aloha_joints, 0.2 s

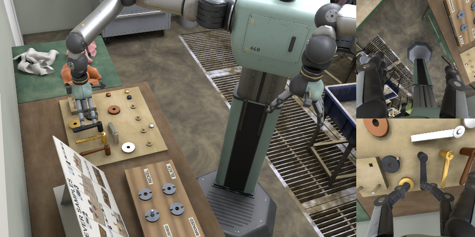R joints 93 99 -115 86 -65 4 39, 311 -667 112, 6 4 -100, 78 62 8, 22, tips 0 -21 145, 23 102 129, 0 19 147, -23 102 129. L joints 129 33 -96 125 -84 35 -88, 394 116 428, 0 0 -100, 0 -100 0, 126, tips 0 76 145, 23 -74 147, 0 -74 147, -23 -74 147. Torso joints 878. Base. Camera 1307 -10 1160, -71 -18 -68, -31 95 6
[2.247, 0.579, -1.680, 2.181, -1.459, 0.614, -1.536, 1.00, 0.000, 0.076, 0.145, 0.023, -0.074, 0.147, 0.000, -0.074, 0.147, -0.023, -0.074, 0.147, 1.621, 1.729, -2.005, 1.501, -1.132, 0.074, 0.685, 0.17, 0.000, -0.021, 0.145, 0.023, 0.102, 0.129, 0.000, 0.019, 0.147, -0.023, 0.102, 0.129, 0.878, 0.000, 0.000, 0.000]

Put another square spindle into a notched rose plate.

[2.246, 0.579, -1.681, 2.181, -1.458, 0.612, -1.536, 1.00, 0.000, 0.076, 0.145, 0.023, -0.074, 0.147, 0.000, -0.074, 0.147, -0.023, -0.074, 0.147, 1.620, 1.756, -2.026, 1.378, -1.124, 0.121, 0.540, 0.17, 0.000, -0.021, 0.145, 0.023, 0.103, 0.130, 0.000, 0.019, 0.146, -0.023, 0.103, 0.130, 0.878, 0.000, 0.000, 0.000]
